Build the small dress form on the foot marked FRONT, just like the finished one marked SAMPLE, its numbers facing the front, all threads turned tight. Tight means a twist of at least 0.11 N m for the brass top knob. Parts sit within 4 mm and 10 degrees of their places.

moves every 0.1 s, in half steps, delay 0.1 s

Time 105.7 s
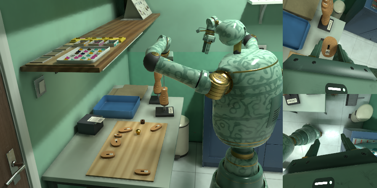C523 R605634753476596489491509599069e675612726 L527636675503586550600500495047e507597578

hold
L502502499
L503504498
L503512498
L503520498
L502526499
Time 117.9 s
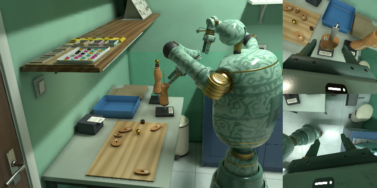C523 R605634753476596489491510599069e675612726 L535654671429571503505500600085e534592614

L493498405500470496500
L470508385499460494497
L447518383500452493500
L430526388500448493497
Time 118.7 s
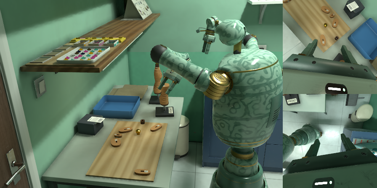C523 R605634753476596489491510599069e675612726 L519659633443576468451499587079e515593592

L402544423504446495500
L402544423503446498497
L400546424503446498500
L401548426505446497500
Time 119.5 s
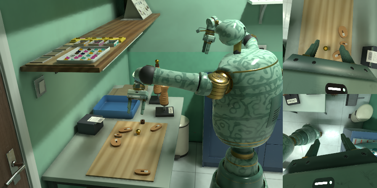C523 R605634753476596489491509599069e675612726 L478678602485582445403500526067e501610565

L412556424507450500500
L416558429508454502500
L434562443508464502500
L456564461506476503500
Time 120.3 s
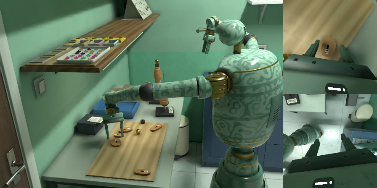C523 R605634753476596489491509599069e675612726 L453702582511586451402500478067e500631565

hold
hold
hold
L500514500
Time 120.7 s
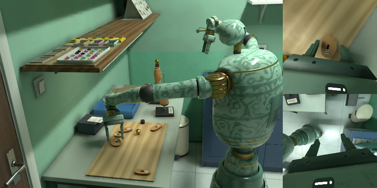C523 R605634753476596489491509599069e675612726 L453704582510586451402500479067e500632566

L500526500502502499500
L500526500
L500514500500500500484
hold
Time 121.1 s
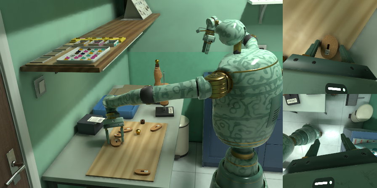C523 R605634753476596489491509599069e675612726 L453708582511587451402500479065e501635567

hold
L502502499500500500495
L502498499
L502476499
L500450500501502502500
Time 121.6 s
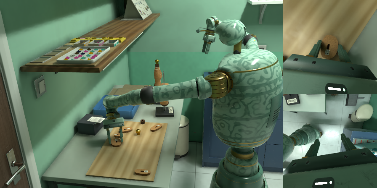C523 R605634753476596489491509599069e675612726 L453708582511587451402500479053e501635568

L504426507501508502500
L509416516502518499500
L519416536502536499500
L528422555503554498500
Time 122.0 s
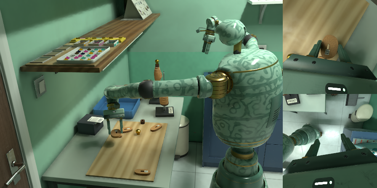C523 R605634753476596489491509599069e675612726 L454693584505587451401500489053e500626562

L538424573503572498500
L546424582505582497500
L553428587507586496500
L557432589506588494500
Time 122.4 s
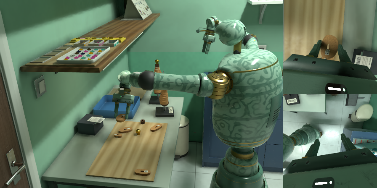C523 R605634753476596489491510599069e675612726 L463677600481589458409500541053e500613558

L559434593504590495500
L561436592504590495500
L565436592502592496500
L567434591501592495500
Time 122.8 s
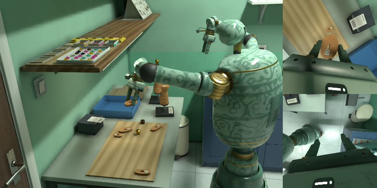C523 R605634753476596489491510599069e675612726 L475664619462590480453500588053e502604558

L569436589500590496500
L572438590501590497500
L573438589502590499500
L575438588503592501500
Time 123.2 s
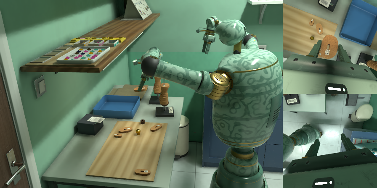C523 R605634753476596489491509599069e675612726 L490650637459591506517501599053e504597561

L577438587503592501500
L578442586504590502500
L579444583505590501500
L579450583506590503500
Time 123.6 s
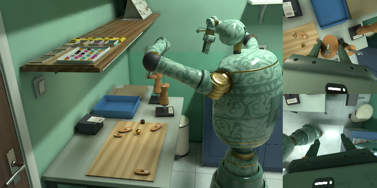C523 R605634753476596489491509599069e675612726 L506638655470590532574501568053e506593566

L579460579508588502500
L572470571509582499500
L558486559508566498500
L541500543506548499500
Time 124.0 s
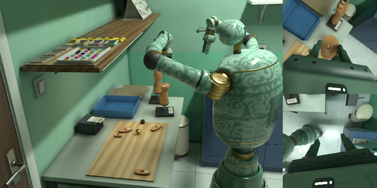C523 R605634753476596489491509599069e675612726 L522630670493588548599501513053e507594574

L526520524504528500500
L512530509502514499500
L504528502
L500518500
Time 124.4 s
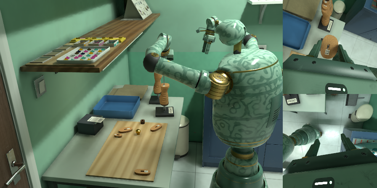C523 R605634753476596489491509599069e675612726 L527634675503587550600500494053e507598578

L502508499
L502504499
hold
hold
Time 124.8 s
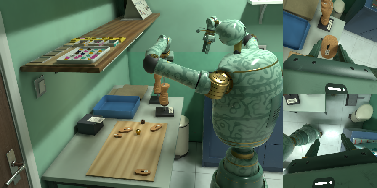C523 R605634753476596489491509599069e675612726 L527636675503587550600500494053e506599579

hold
L501500497
L502502496500498500500
L502510496
L503518498
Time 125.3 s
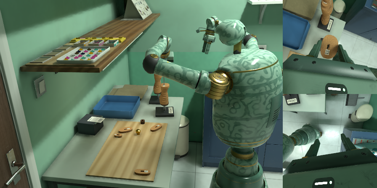C523 R605634753476596489491509599069e675612726 L527637675502587550600500495053e506599578

L502524499
L500524500
L500526500504500500500
L502530499512500500500
